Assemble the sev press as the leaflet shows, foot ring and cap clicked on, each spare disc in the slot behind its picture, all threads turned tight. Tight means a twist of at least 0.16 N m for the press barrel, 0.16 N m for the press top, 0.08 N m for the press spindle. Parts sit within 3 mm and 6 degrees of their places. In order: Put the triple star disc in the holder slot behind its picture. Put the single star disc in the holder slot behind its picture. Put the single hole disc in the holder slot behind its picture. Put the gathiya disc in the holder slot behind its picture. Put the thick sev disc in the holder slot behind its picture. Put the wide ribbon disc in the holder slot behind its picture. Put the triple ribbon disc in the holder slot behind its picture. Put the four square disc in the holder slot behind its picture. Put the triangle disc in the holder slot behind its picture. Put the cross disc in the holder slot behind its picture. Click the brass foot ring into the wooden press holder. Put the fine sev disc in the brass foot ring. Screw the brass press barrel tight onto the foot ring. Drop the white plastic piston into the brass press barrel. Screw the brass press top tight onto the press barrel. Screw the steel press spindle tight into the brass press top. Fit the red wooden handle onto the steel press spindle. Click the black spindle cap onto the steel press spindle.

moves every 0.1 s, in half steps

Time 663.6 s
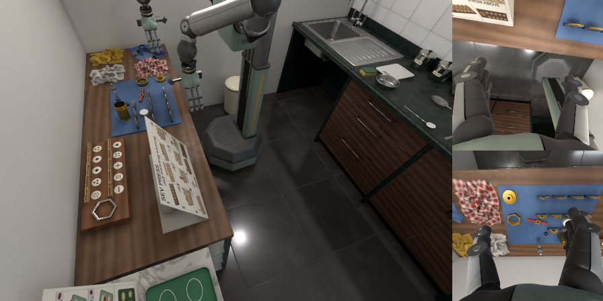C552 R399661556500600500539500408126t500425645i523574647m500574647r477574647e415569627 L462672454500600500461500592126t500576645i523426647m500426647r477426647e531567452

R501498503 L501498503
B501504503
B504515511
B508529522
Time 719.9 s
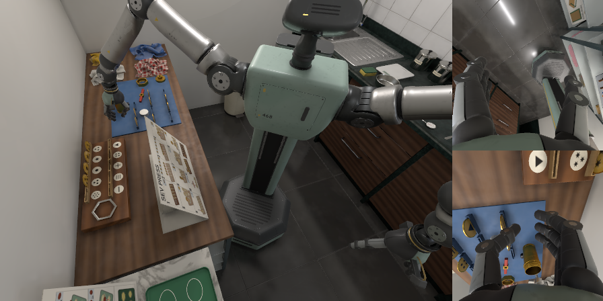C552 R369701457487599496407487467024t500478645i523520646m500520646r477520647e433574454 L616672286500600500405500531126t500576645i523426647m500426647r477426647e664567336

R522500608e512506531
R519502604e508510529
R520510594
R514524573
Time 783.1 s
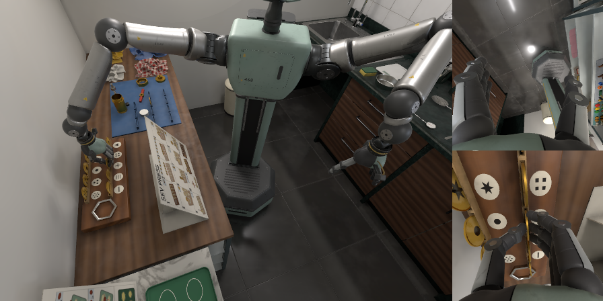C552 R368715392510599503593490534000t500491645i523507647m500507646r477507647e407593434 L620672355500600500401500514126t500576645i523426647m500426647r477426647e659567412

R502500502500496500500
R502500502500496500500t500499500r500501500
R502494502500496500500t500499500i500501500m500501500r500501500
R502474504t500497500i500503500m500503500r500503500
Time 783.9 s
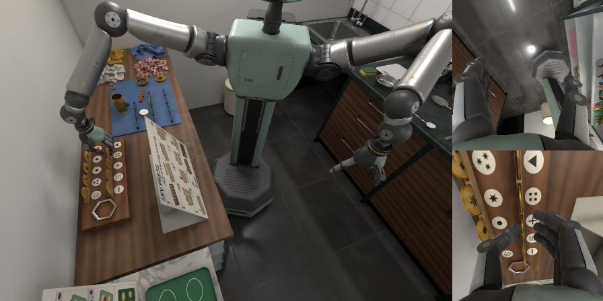C552 R368705399510599504593490537019t500481645i523518647m500518646r477517647e408583440 L620672355500600500401500514126t500576645i523426647m500426647r477426647e659567412

R499482600500502500500t500488500i500511500m500513500r500512500
R496492604500508502500t500488500i500512500m500512500r500512500
R496492606500512502500t500488500i500512500m500512500r500512500
R498492604500514502500t500488500i500512500m500512500r500512500e504474558
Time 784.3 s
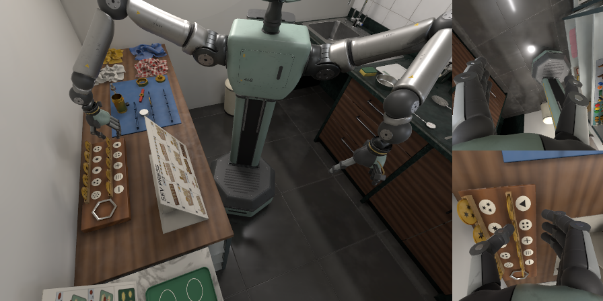C552 R367703422509600502594491532048t500467645i523532647m500533647r477531647e407577456 L620672355500600500401500514126t500576645i523426647m500426647r477426647e659567412

R500492606500516502500t500487500i500512500m500512500r500512500e508474552
R498492604502516502500t500487500i500512500m500512500r500512500
R498492606502516502500t500487500i500512500m500512500r500512500
R498490606500516502500t500487500i500511500m500512500r500512500
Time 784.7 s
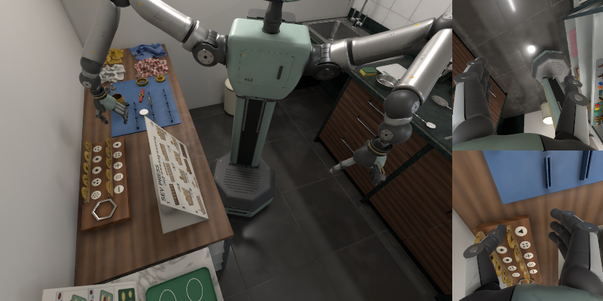C552 R367701447507600501598492518080t500451645i523548647m500549647r477548647e409571468 L620672355500600500401500514126t500576645i523426647m500426647r477426647e658567412

R498492602500516502500i500509500r500509500
R498492604500516502500i500506499
R498492604500516502500
R500494604500516502500
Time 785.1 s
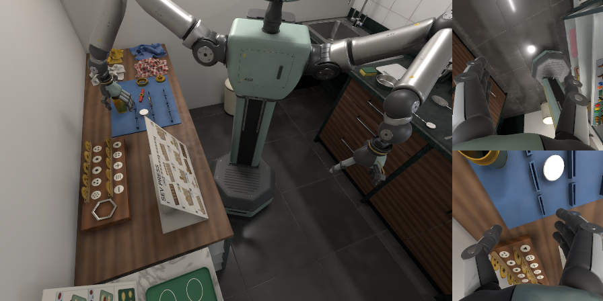C552 R366700470506600500600494506093t500445645i523555646m500555647r477554647e412568478 L620672355500600500401500514126t500576645i523426647m500426647r477426647e658567412

R498494604500516502500
R498494606500516502500
R498496604500516502500
R498498606500516502500
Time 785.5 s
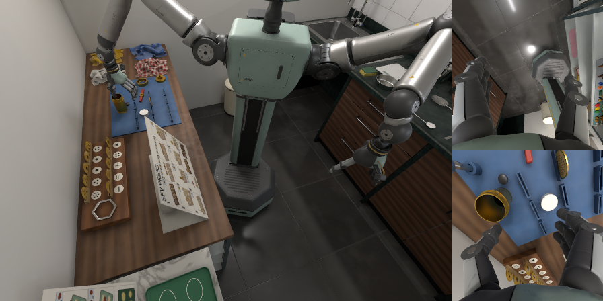C552 R366699493505600499600495494093t500444645i523555646m500555647r477554647e415567487 L620672355500600500401500514126t500576645i523426647m500426647r477426647e658567412

R498500604502514502500
R498506602502516502500
R498512604500516502500
R498522602500516504500
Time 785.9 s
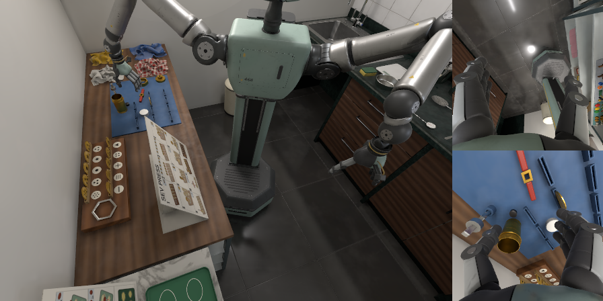C552 R365701513504600499599496483093t500444645i523555646m500555647r477554647e415571495 L620672355500600500401500514126t500576645i523426647m500426647r477426647e658567412

R499528600502516504500
R499532598502516502500
R499534598500516502500
R499534598500516504500
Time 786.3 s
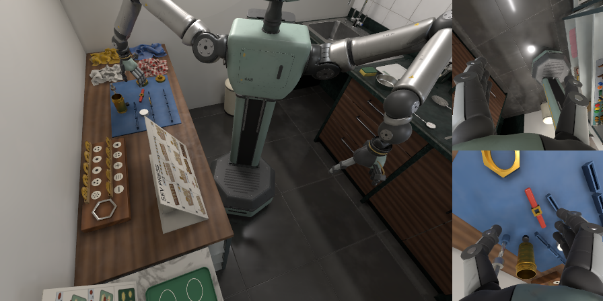C552 R365709537502600499595498470093t500444645i523555646m500555647r477554647e414581505 L620672355500600500401500514126t500576645i523426647m500426647r477426647e658567412

R499534598502516504500
R501532590502514502500
R499528584502512502500e516554555
R497524572502508502500e528552563
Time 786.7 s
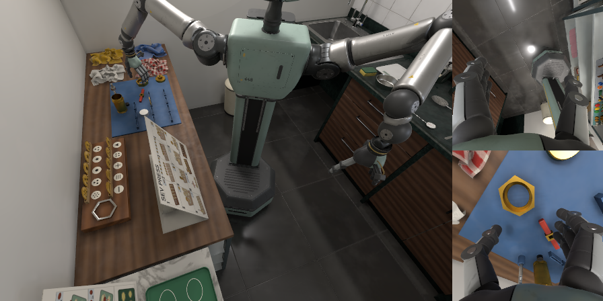C552 R364716556500600500592500461093t500444645i523555646m500555647r477554647e415593517 L620672355500600500401500514126t500576645i523426647m500426647r477426647e658567412

R500520562502506502500e532552561
R502516548e523546543
R503510536e513538526
R501504518
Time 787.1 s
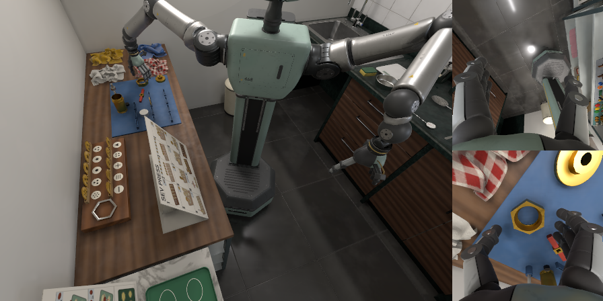C552 R364720566500600500591500459093t500444645i523555646m500555647r477554647e421604527 L620672356500600500401500514126t500576645i523426647m500426647r477426647e658567412

hold
hold
R502498500500500500500
hold
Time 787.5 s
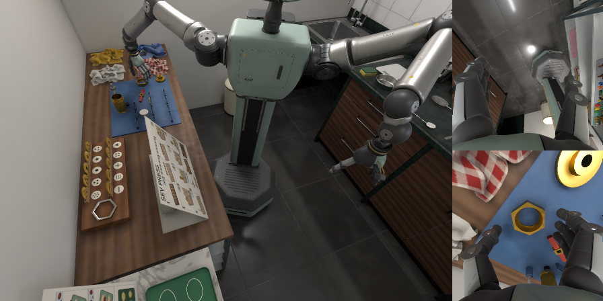C552 R364720566500600500591500459093t500444645i523555646m500555647r477554647e421604527 L620672355500600500401500514126t500576645i523426647m500426647r477426647e658567412

hold
hold
hold
R502514498t500503499i500497500m500500499r500499499
R504530496t500506499i500494500m500496499r500496499e504530510
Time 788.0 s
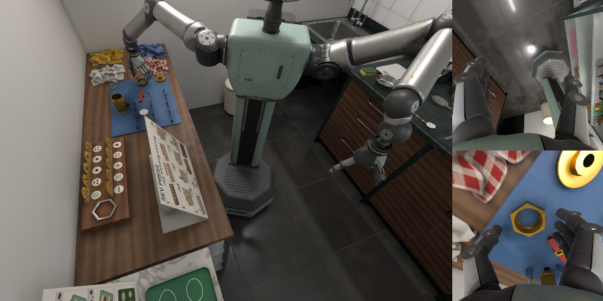C552 R364722566500600500591500459091t500446645i523554646m500555647r477554647e420605527 L620672355500600500401500514126t500576645i523426647m500426647r477426647e658567412

R504534496t500509500i500491501m500493500r500493500e508536514
R502526500t500510500i500489500m500490500r500490500e506530510
R502518500500498500500i500489500m500489500r500489500e502528504
R502512500i500489500m500489500r500488500
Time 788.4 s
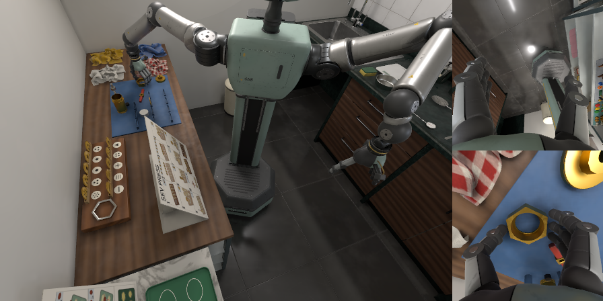C552 R364728565500600500592500460071t500455645i523542646m500543646r477542646e422612529 L620672355500600500401500514126t500576645i523426647m500426647r477426647e658567412

Rt500505500i500489500m500489500r500489500
Rt500506500i500495500m500490500r500495500
Rt500496500i500500499m500501500r500500501
Rt500506500i500498500m500498500r500497500
Rt500515498i500493499m500494499r500492499
Rt500522497i500490499m500490499r500489498
Rt500520497m500490498
R502496500t500523496i500487498m500486498r500486498
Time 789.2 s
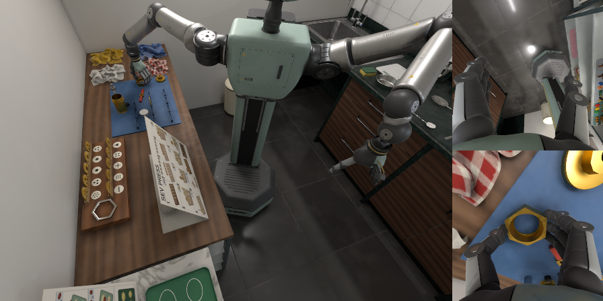C552 R364729565500600500592500460063t500457645i523536646m500538647r477537647e422613529 L620672355500600500401500514126t500576645i523426647m500426647r477426647e658567412

R502480500i500487498r500485498
R502462502m500486498e510476506
R502442502e514466508
R502426500
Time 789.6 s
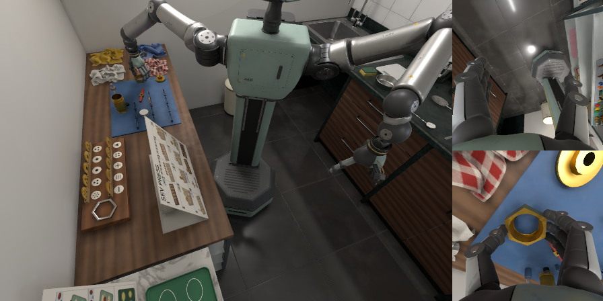C552 R364719566500600500592500460062t500457645i523534646m500537646r477536647e423608531 L620672355500600500401500514126t500576645i523426647m500426647r477426647e658567412

R502412500
R502404498
R502400500
R502400500
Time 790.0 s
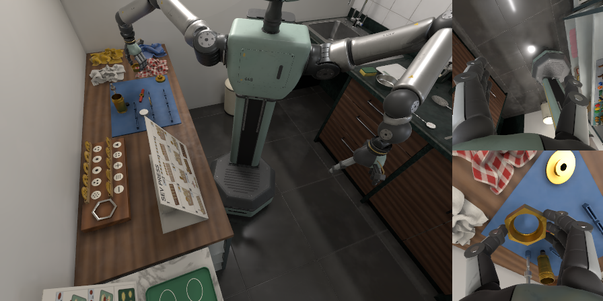C552 R364702565500600500592500460062t500457645i523534646m500537646r477536647e427594530 L620672355500600500401500514126t500576645i523426647m500426647r477426647e658567412

R502400500
R502404500
R502412500
R502422500
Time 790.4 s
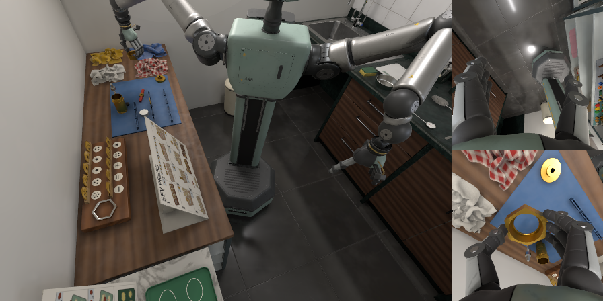C552 R365681565500600500592500460062t500457645i523534646m500537646r477536647e430581526 L620672355500600500401500514126t500576645i523426647m500426647r477426647e658567412

R500434500
R500444502
R502468502
hold
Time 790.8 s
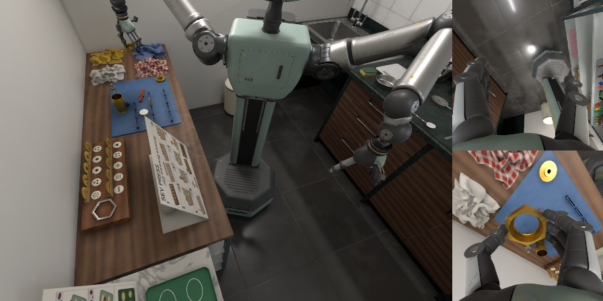C552 R364670565500600500592500460062t500457645i523534646m500537646r477536647e431576523 L620672355500600500401500514126t500576645i523426647m500426647r477426647e658567412

hold
hold
R502498500
hold
R502498500
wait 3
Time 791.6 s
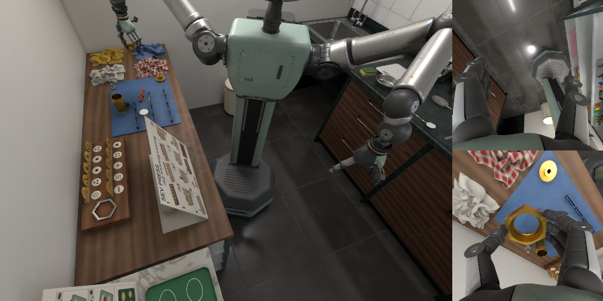C552 R364670565500600500592500460062t500457645i523534646m500537646r477536647e431576523 L620672355500600500401500514126t500576645i523426647m500426647r477426647e658567412

B503502502
B512508508
B523516516
B534523523
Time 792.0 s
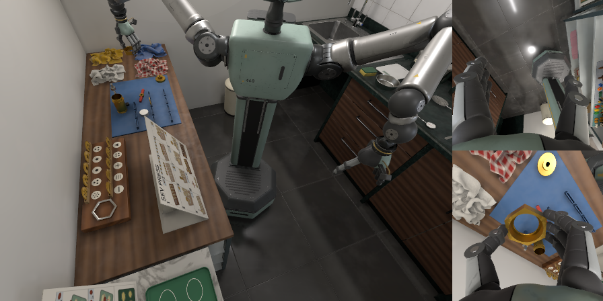C552 R364671560500600499592500461062t500457645i523534646m500537646r477536647e433576515 L623671355500600499401500512126t500576645i523426647m500426647r477426647e663567409

B542529528
B547533532
B547533533
B544531531
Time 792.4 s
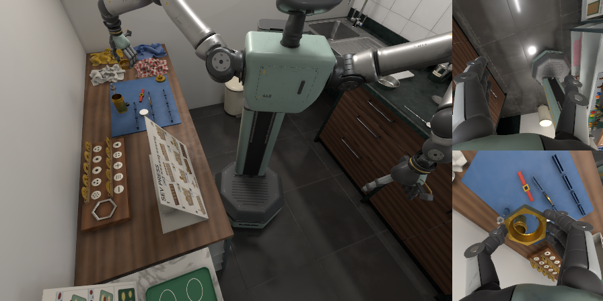C552 R370669517500600500596500471062t500457645i523534646m500537646r477536647e441575483 L649673338500600500400500502126t500576645i523426647m500426647r477426647e679567400

B538527527
B529520520
B518512512
hold
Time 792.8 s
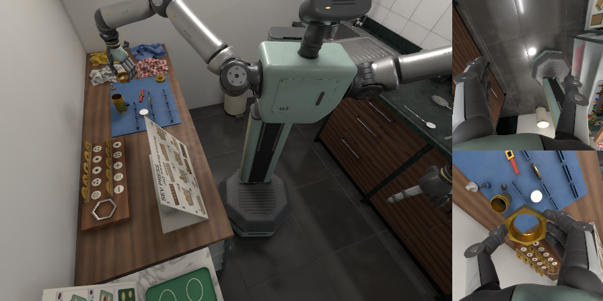C552 R375669491500600500597501477062t500457645i523534646m500537646r477536647e447576462 L665673331500600500400500496126t500576645i523426647m500426647r477426647e692567394

hold
hold
hold
hold
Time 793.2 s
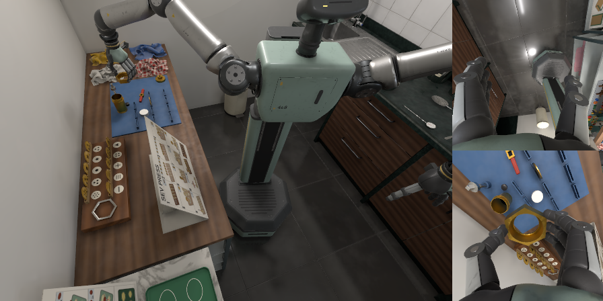C552 R374671493500600500597500477062t500457645i523534646m500537646r477536647e447576462 L664671333500600499400500496126t500576645i523426647m500426647r477426647e691567394

hold
hold
hold
hold
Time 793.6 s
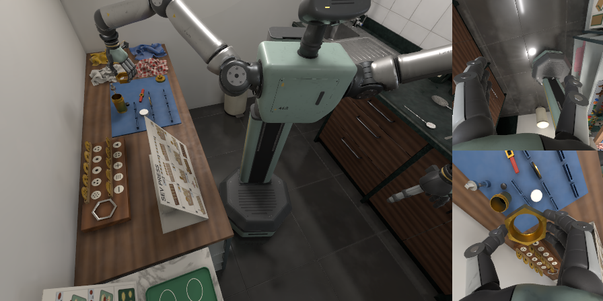C552 R375670492500600500597500477062t500457645i523534646m500537646r477536647e448576462 L664672331500600500400500496126t500576645i523426647m500426647r477426647e691567394

L502500502
R502508500e500510500 L502512500e500512500
R502522500e500526500 L502528500e500526500
R502536498e500538500 L502540500e500538500
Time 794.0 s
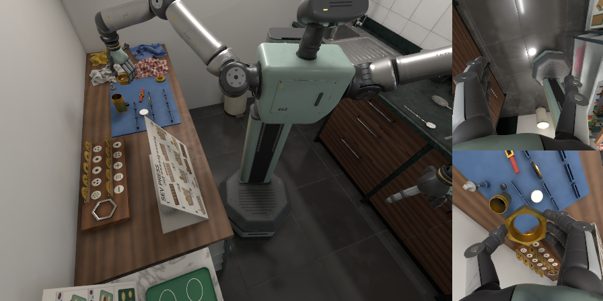C552 R374672492500600500597500477062t500457645i523534646m500537646r477536647e447579462 L664674332500600500400500496126t500576645i523426647m500426647r477426647e691570394

R502546500e500544502 L502548500e501544496
R502546500e500544502 L502548500e501544496
R502540500e500540500 L502544500e500542498
R502536500e502538500 L504540501e500540500
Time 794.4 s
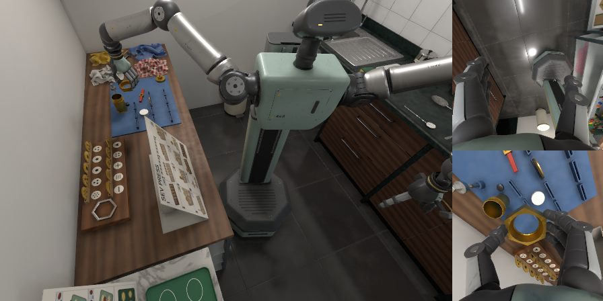C552 R374683492500600500597500477062t500457645i523534646m500537646r477536647e447588463 L664686332500600500400500496126t500576645i523426647m500426647r477426647e692579393

R503536503e500538500 L504538501e500540502
R502536502e500540500 L502540500e500540502
R502536500e500540500 L502538500e500540500
R502530500e502536498 L502532502e500538502
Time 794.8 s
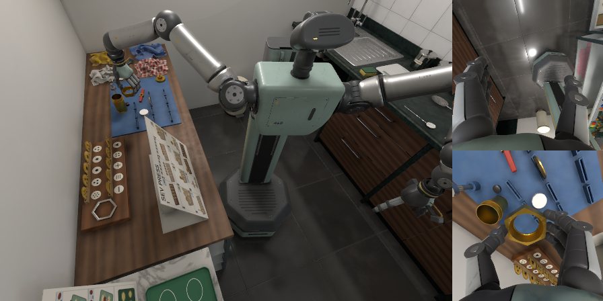C552 R374691492500600500597500477062t500457645i523534646m500537646r477536647e447597463 L664693332500600500400500496126t500576645i523426647m500426647r477426647e692588393

R502518500e503528497 L502522500e499530506
L502508500
hold
hold
